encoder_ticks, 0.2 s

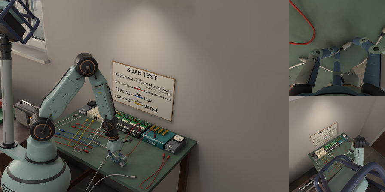R joints 36 26 136 33 2 94, 267 -240 21, 9 -15 -98, -95 -31 -4, 30, tips 0 -7 146, 48 27 146, -6 4 146. Torso joints 262. Base. Camera -796 -1133 1131, 74 51 -45, 58 -81 3
2462,2342,3593,2421,2075,3118,30,0,-7,146,48,27,146,-6,4,146,262,0,0,2048

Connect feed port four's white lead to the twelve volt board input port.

2429,2337,3623,2610,1993,2948,29,0,-6,146,47,27,146,-5,3,146,262,0,0,2048
